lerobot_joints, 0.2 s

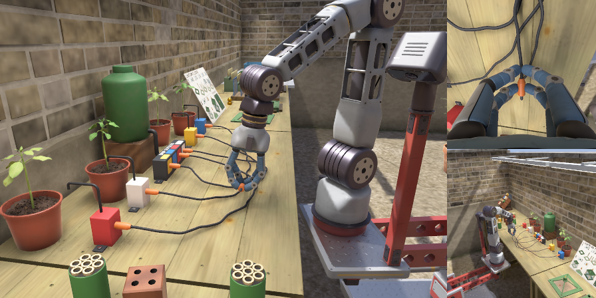R joints -26 -9 132 -4 49 -142, 634 138 63, 15 1 -99, -97 17 -14, 0, tips 19 -7 148, 18 8 148, -18 12 146, -18 -12 146. Torso joints 196. Base. Camera 686 881 409, 0 -95 -33, -100 1 -1
{"j1.pos": -26.0, "j2.pos": -9.3, "j3.pos": 132.2, "j4.pos": -4.2, "j5.pos": 49.3, "j6.pos": -141.6, "grip.pos": 0, "thumb_x.pos": 18.8, "thumb_y.pos": -7.3, "thumb_z.pos": 148.0, "index_x.pos": 18.4, "index_y.pos": 7.9, "index_z.pos": 148.2, "middle_x.pos": -18.4, "middle_y.pos": 11.6, "middle_z.pos": 146.0, "ring_x.pos": -18.4, "ring_y.pos": -12.3, "ring_z.pos": 146.3, "t1.pos": 196.1, "forward.pos": 0.0, "left.pos": 0.0, "turn_left.pos": 0.0}

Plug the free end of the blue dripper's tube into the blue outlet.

{"j1.pos": -21.9, "j2.pos": -13.4, "j3.pos": 134.5, "j4.pos": -2.5, "j5.pos": 44.8, "j6.pos": -139.4, "grip.pos": 0, "thumb_x.pos": 18.8, "thumb_y.pos": 24.9, "thumb_z.pos": 125.8, "index_x.pos": 18.4, "index_y.pos": -37.3, "index_z.pos": 113.7, "middle_x.pos": -18.4, "middle_y.pos": -29.6, "middle_z.pos": 117.5, "ring_x.pos": -18.4, "ring_y.pos": 29.1, "ring_z.pos": 117.8, "t1.pos": 196.2, "forward.pos": 0.0, "left.pos": -0.1, "turn_left.pos": 0.0}
